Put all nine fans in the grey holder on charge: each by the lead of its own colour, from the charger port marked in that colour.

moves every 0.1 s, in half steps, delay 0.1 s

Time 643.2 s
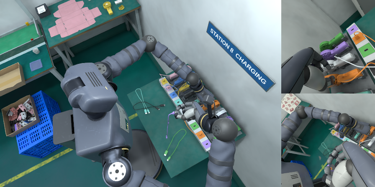C562 R510675315412546514538549578002t517534607i518557608m507545563r490543556l478542551e527683221 L561767359518598510440503580008t515469624i516437626m506457574r490460566l479461560e483693424

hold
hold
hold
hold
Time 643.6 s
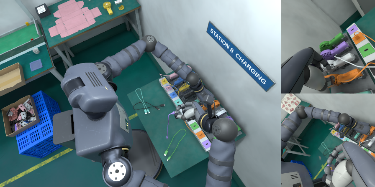C562 R510675315412546514538549578002t517534607i518557608m507545563r490543556l478542551e527683221 L561767359518598510440503580008t515469624i516437626m506457574r490460566l479461560e483693424

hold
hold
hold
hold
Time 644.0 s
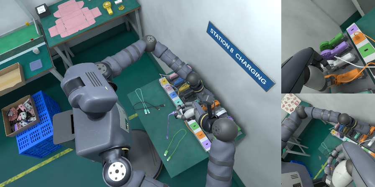C562 R510675315412546514538549578002t517534607i518557608m507545563r490543556l478542551e527683221 L561767359518598510440503580008t515469624i516437626m506457574r490460566l479461560e483693424

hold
R500502494
R500506485
R500512478
R502518475
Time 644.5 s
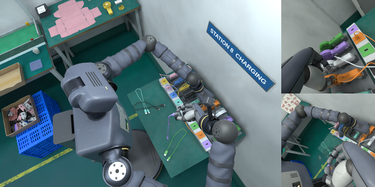C562 R510676313412546514538549578002t517534607i518557608m507545563r490543556l478542551e526684219 L561767359518598510440503580008t515469624i516437626m506457574r490460566l479461560e483693424

R503526473
R505534474
R503538473
R503538473
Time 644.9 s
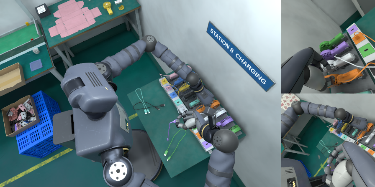C562 R511682307412546514538549578002t517534607i518557608m507545563r490543556l478542551e523687214 L561767359518598510440503580008t515469624i516437626m506457574r490460566l479461560e483693424

R503538477
R501536481
R500530485
R501526487
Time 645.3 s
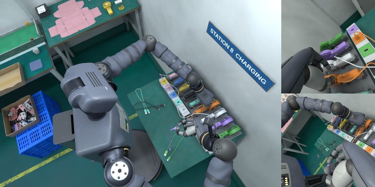C562 R511691302412546514538549578002t517534607i518557608m507545563r490543556l478542551e518691208 L561767359518598510440503580008t515469624i516437626m506457574r490460566l479461560e483693424

R501522492
R502520496
R501524498501502498500
R500532500
